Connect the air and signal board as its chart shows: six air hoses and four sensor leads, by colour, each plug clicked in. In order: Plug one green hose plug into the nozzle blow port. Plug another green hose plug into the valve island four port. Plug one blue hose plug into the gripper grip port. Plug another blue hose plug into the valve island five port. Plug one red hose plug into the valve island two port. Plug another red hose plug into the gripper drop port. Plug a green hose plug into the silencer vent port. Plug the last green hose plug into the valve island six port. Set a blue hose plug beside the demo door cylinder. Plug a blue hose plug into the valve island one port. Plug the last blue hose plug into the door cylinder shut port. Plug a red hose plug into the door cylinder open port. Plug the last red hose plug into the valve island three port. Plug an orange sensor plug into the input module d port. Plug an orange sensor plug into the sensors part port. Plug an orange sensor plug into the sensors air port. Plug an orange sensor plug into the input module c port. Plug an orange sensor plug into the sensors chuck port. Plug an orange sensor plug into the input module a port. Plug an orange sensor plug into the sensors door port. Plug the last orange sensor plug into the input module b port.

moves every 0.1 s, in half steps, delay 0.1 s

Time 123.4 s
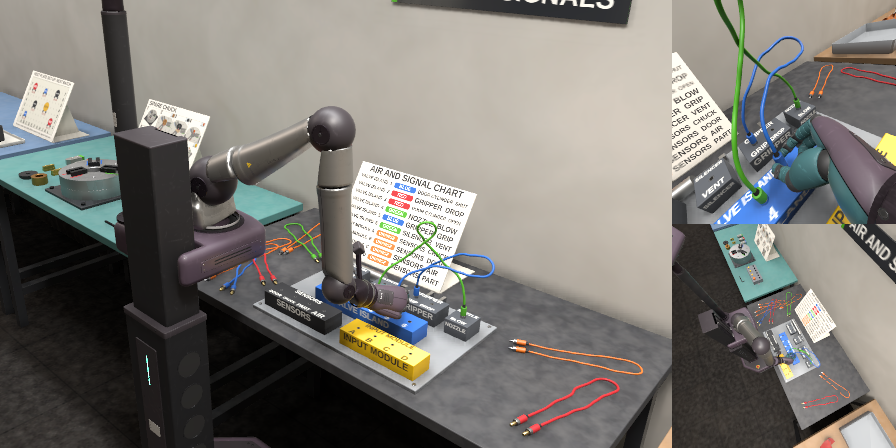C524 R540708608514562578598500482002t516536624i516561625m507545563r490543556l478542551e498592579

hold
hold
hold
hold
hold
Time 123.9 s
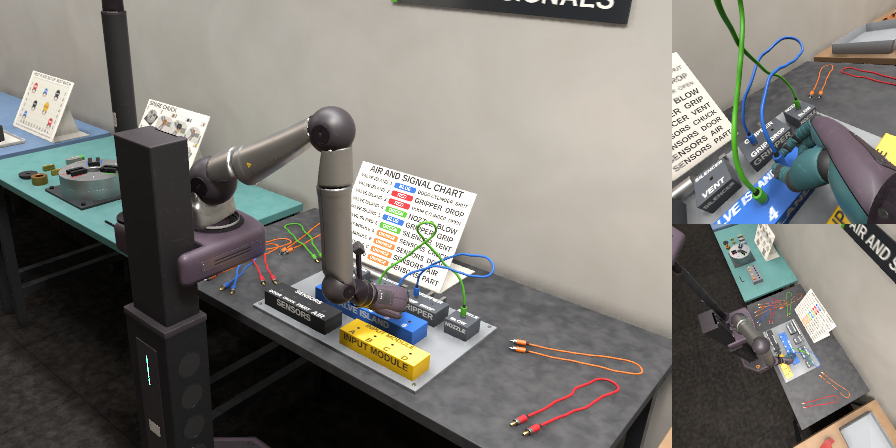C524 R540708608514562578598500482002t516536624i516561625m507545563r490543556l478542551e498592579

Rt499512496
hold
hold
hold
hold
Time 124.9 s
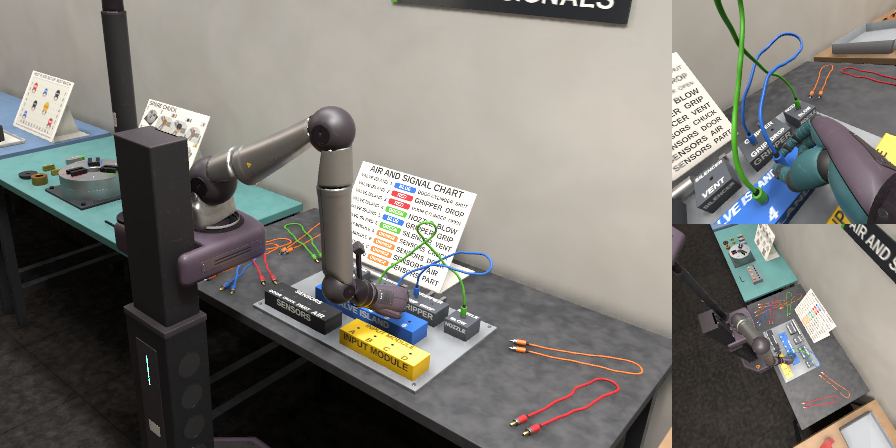C524 R540708608514562578598500482002t515536624i516561625m507545563r490543556l478542551e498592579

hold
hold
hold
hold
Rt502512496
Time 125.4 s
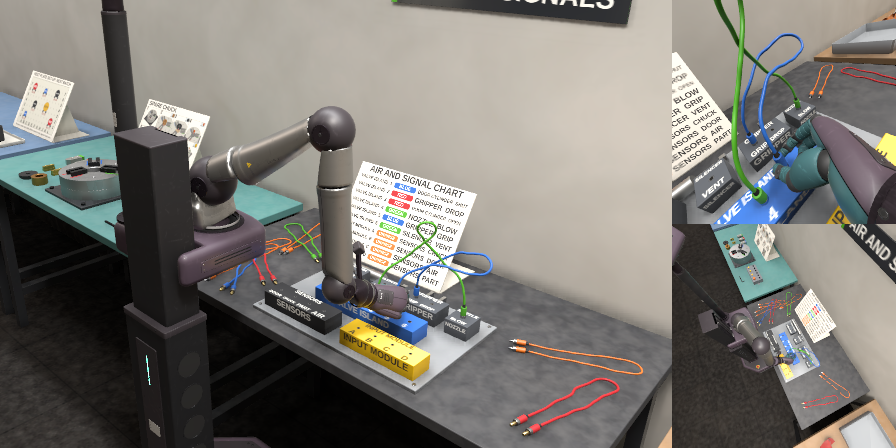C524 R540708608514562578598500482002t515536624i516561625m507545563r490543556l478542551e498592579

hold
hold
hold
hold
hold
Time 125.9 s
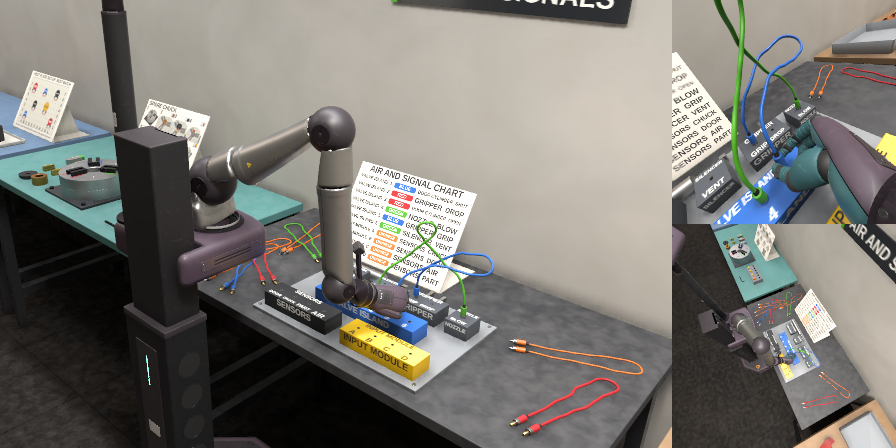C524 R540708608514562578598500482002t516536624i516561625m507545563r490543556l478542551e498592579

hold
hold
hold
hold
hold
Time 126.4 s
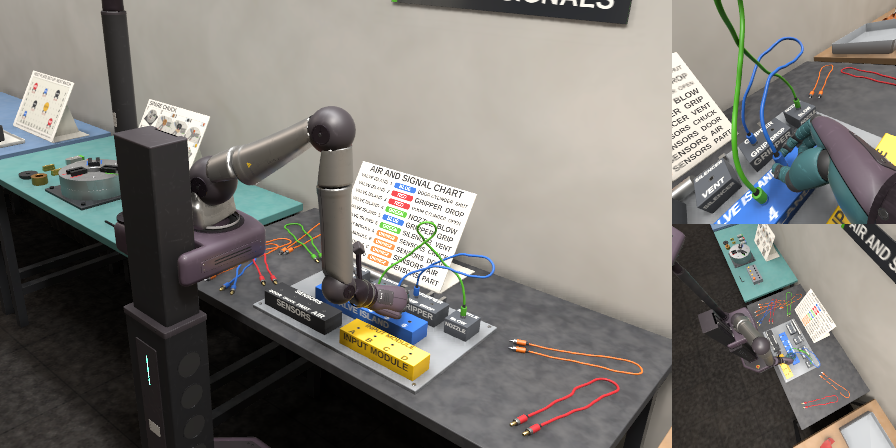C524 R540708608514562578598500482002t516536624i516561625m507545563r490543556l478542551e498592579

hold
hold
hold
hold
hold
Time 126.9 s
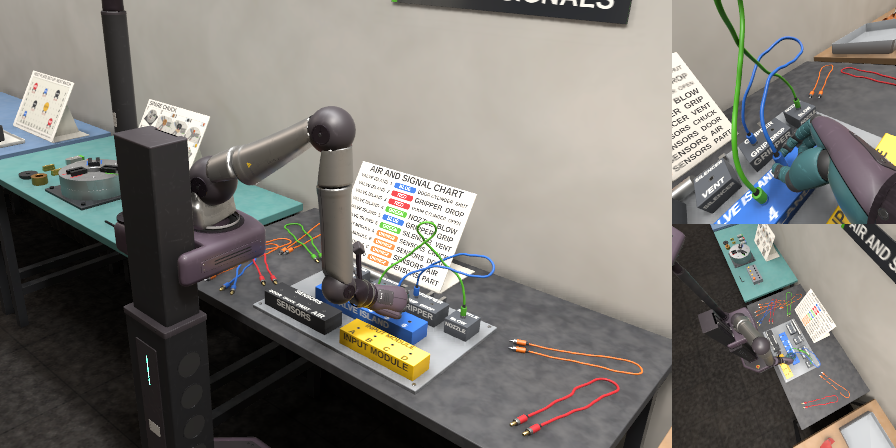C524 R540708608514562578598500482002t516536624i516561625m507545563r490543556l478542551e498592579

hold
hold
hold
hold
hold
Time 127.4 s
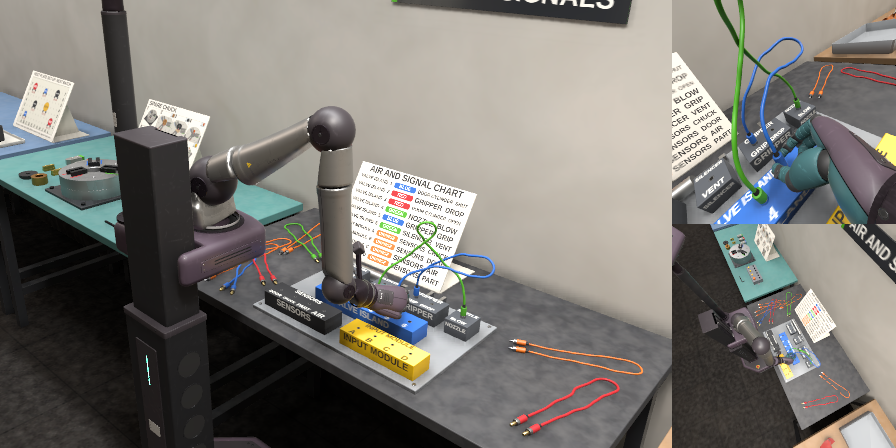C524 R540708608514562578598500482002t516536624i516561625m507545563r490543556l478542551e498592579

hold
hold
hold
hold
hold
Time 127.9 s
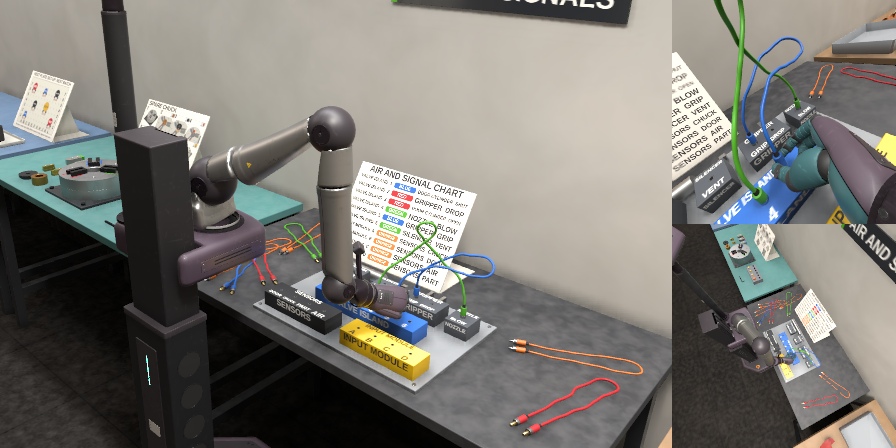C524 R540708608514562578598500482002t516536624i516561625m507545563r490543556l478542551e498592579

hold
hold
hold
hold
hold
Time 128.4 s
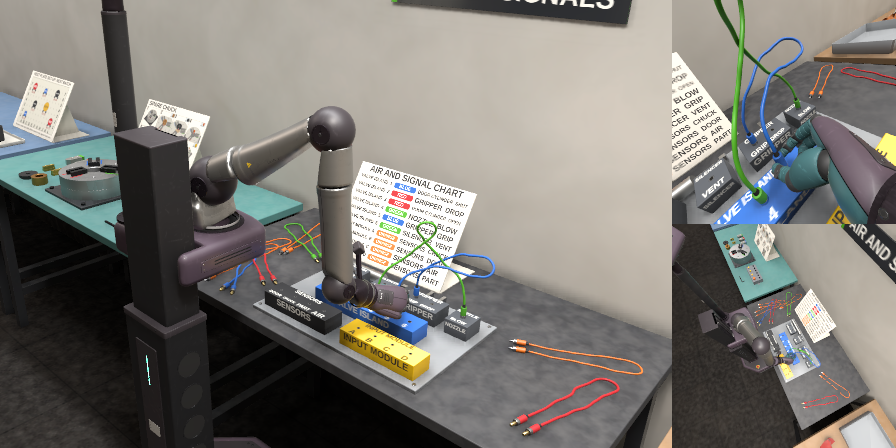C524 R540708608514562578598500482002t517536624i516561625m507545563r490543556l478542551e498592579

hold
Rt499513496i502489497
hold
hold
Rt500511496i501487496
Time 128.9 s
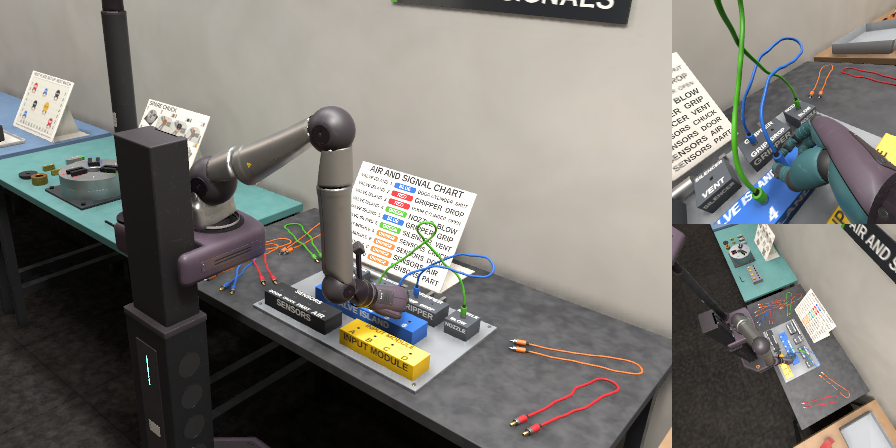C524 R540708608514562578598500482002t516537624i516561626m507545563r490543556l478542551e498592579

hold
hold
hold
hold
R498502502
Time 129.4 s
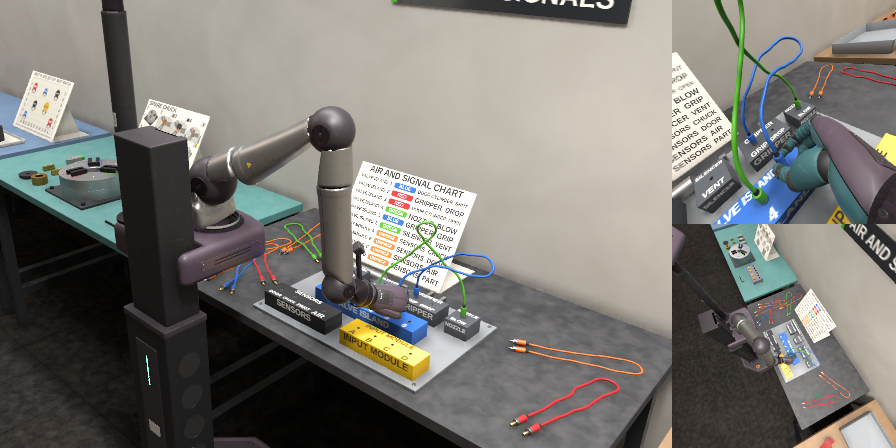C524 R540708608514562578598500482002t515536624i515561626m507545563r490543556l478542551e498592579

R500508502
R500510502
R500510500
R498508500
R498508500
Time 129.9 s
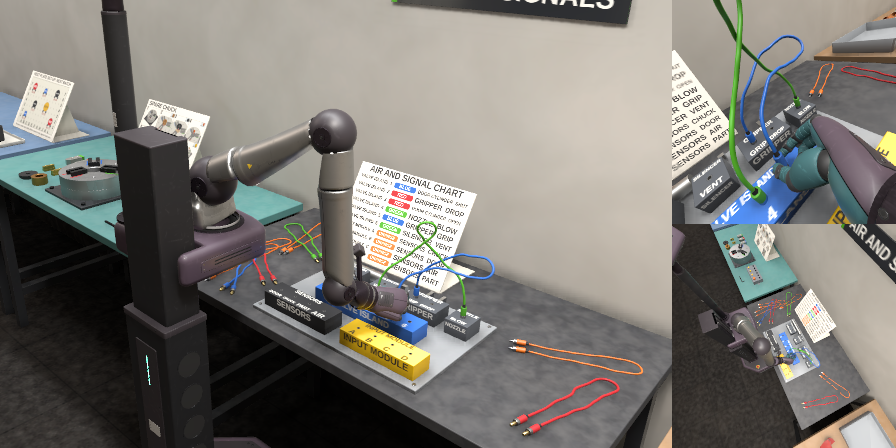C524 R540710608514562578598500482002t515536624i515561626m507545563r490543556l478542551e499594579

hold
hold
Rt501514495i502484494
Rt501517494i503482493
Rt502519493i504479492
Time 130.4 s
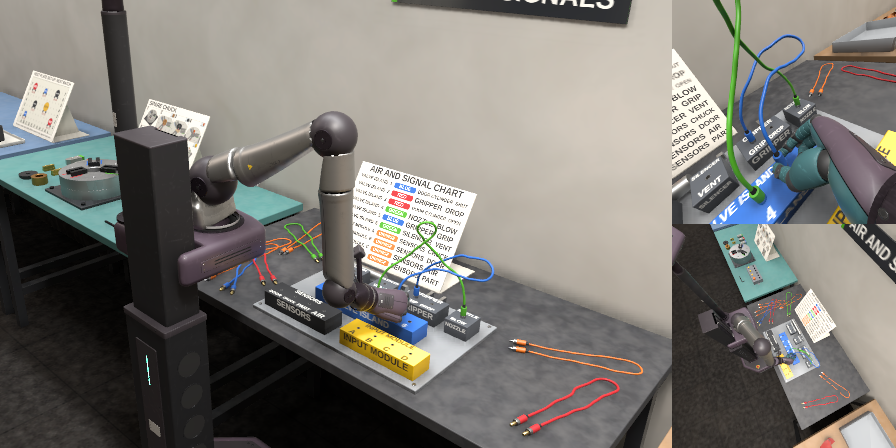C524 R540711609514561578598500482002t516537624i515561626m507545563r490543556l478542551e499595579

Rt502522491i504478491
Rt502524490i504475490
Rt501516494i502483494m500500499
Rt501519493i502480492
Rt501522491i502478490
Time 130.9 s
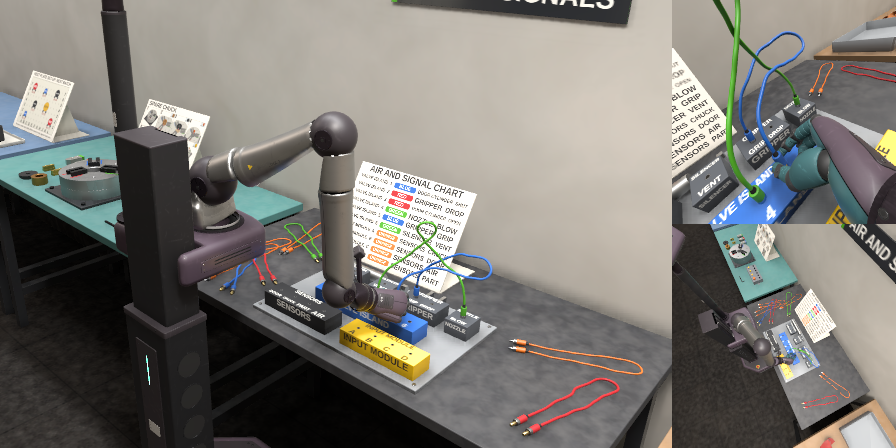C524 R540711608514562578598500482001t517537624i518561626m507545563r490543556l478542551e499595579

Rt503529486i506470486m500500501
R493502497t504532484i507468484
R491502495t503533483i506468483
R491502493i507467483
R491504493t503532484
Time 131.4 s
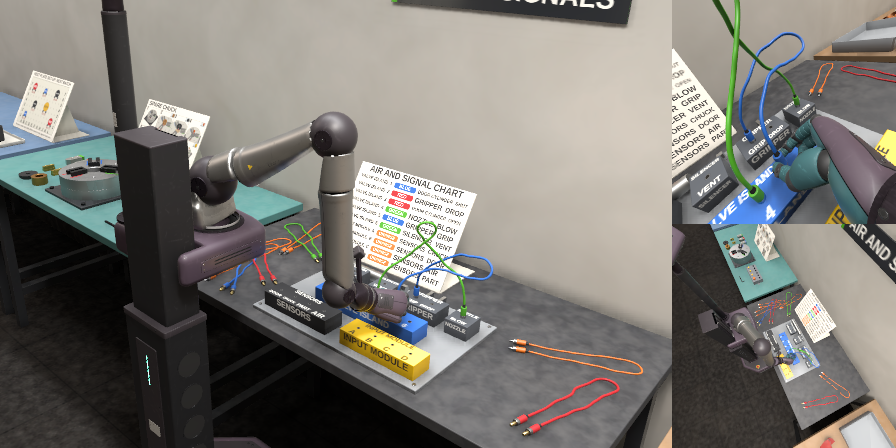C524 R540711608514561578598500482000t516538624i516561625m507545563r490543556l478542551e499595578

R491510495
R490516498
R490520498
R488522498
R490522500
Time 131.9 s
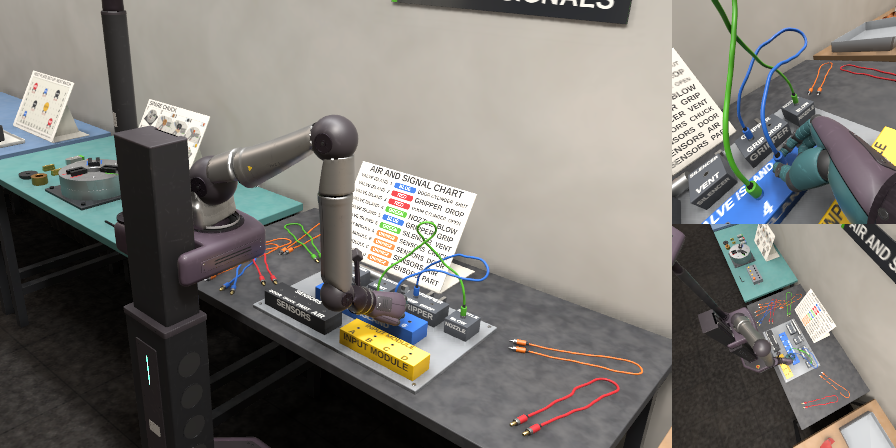C524 R539712608515561578598500482000t516538624i516561625m507545563r490543556l478542551e500597577

R488524500
R488524500498500502500
R488520502
hold
R490512502
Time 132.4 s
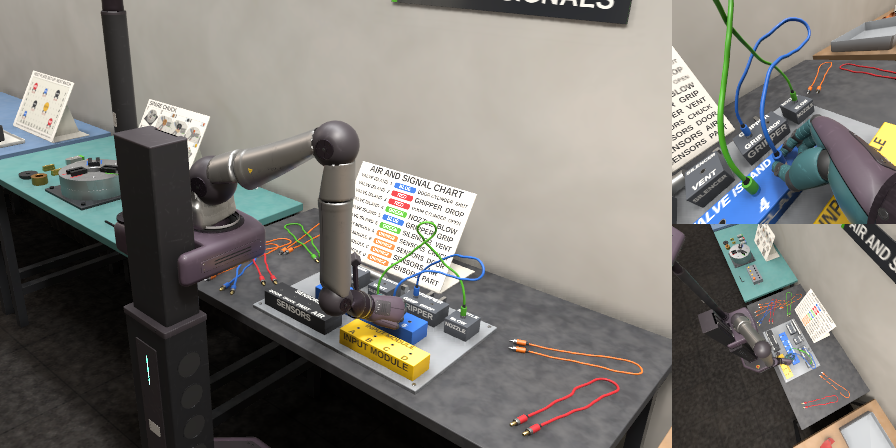C524 R539714607515561578598499482000t518538624i516561625m507545563r490543556l478542551e500599576

R492506501
R494502501
hold
hold
hold
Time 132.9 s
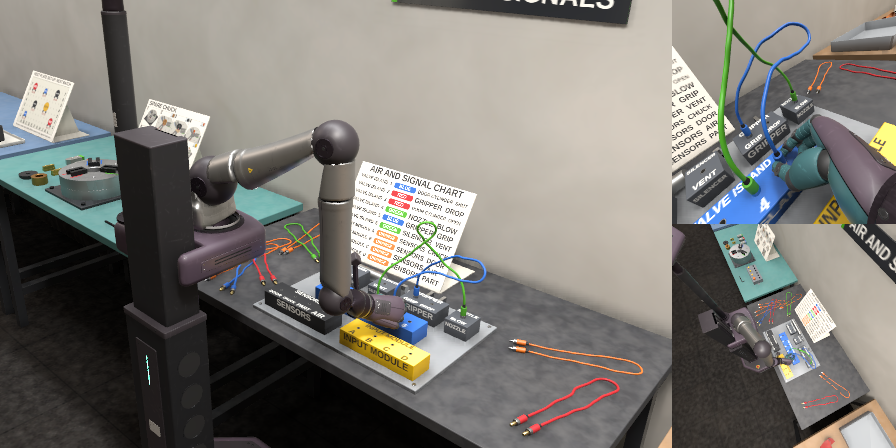C524 R539714607515561578598499482000t517538624i516561625m507545563r490543556l478542551e500599576

hold
hold
R496498501
R496494501
R496494501
hold
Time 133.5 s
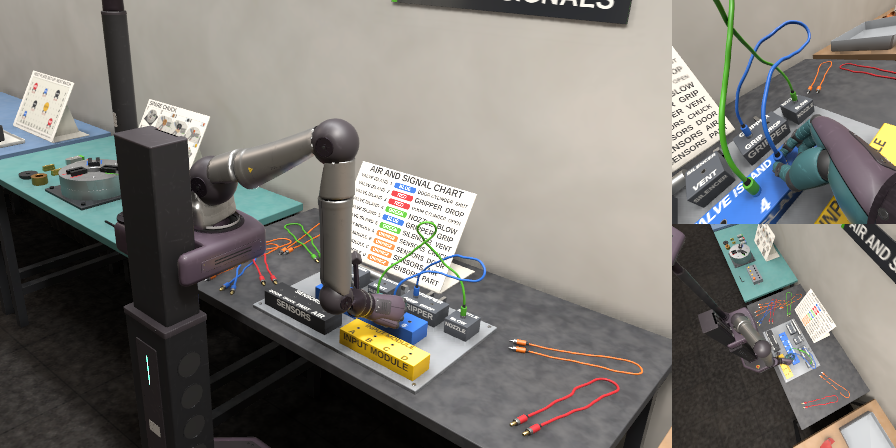C524 R539714607515561578598500482000t516538624i515561625m507545563r490543556l478542551e500598577

hold
R498498500
hold
hold
Rt505532484
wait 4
Rt505531484i507468484
Rt502515494i503484494
Rt500499500i500501500
Rt500498500i500502500
Rt500496500i499504500
